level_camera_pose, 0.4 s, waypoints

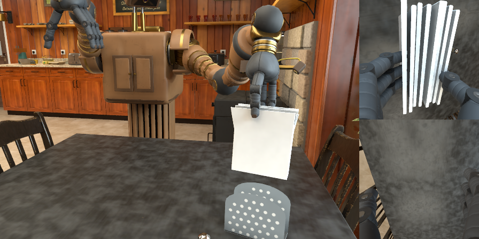R -295 -13 822, 0 100 0, 98 0 -20, 126, tips 0 -75 145, 23 74 147, 0 74 147, -23 74 147. L 186 155 672, -13 93 -35, -40 -38 -83, 45, tips 0 36 144, 23 -27 146, 0 -27 146, -23 -27 146. Camera 418, 0 24 97, 100 0 0
R426497455500600500598500480126t500500500i500500500m500500500r500500500 L546539418487593465460462417045t500500500i500500500m500500500r500500500

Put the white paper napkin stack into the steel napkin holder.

R426497456 L541538405484592464453461421030t500495500i500503499m500503499r500503499
